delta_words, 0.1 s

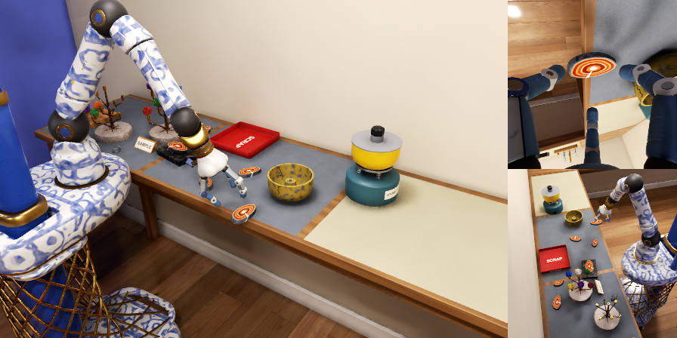R -89 702 1087, 42 91 1, 83 -39 41, 76, tips 0 -46 147, 40 23 146, -40 23 146. Base. Camera 1631, -2 50 87, 100 3 0

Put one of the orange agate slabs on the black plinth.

R right 2 down 1 away 7 tipnear 5 cw 2 tipleft 1 open 1t500500500i500500500m500500500 B500500500
